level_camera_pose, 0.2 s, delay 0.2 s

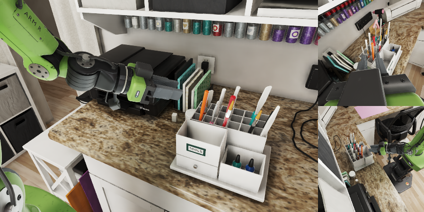R 23 279 481, 88 40 26, 22 13 -97, 27. Camera 553, -3 56 83, 100 6 0
R506570370588540526522513403027

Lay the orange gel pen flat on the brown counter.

R508572370594525522517522404027
